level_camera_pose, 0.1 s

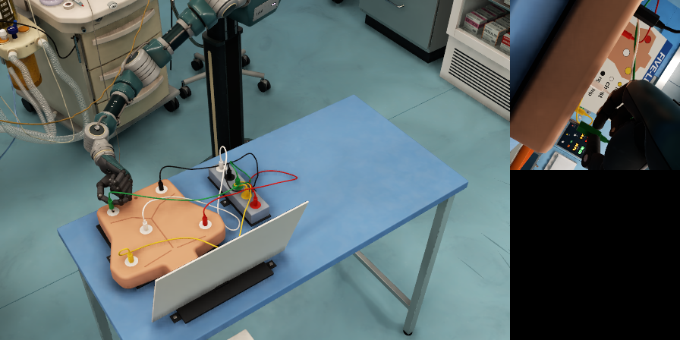R -404 1244 1167, -20 21 -96, 98 7 -19, 1, tips 18 35 107, 19 57 107, 7 46 62, -10 44 56, -22 42 51. Base. Camera 1340, -1 69 72, 100 1 0
R399811542480521404598507481001t500500500i500500500m500500500r500500500l500500500 B500500500

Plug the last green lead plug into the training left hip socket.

R399810542480521404598507481000t503521487i505481486r500501499
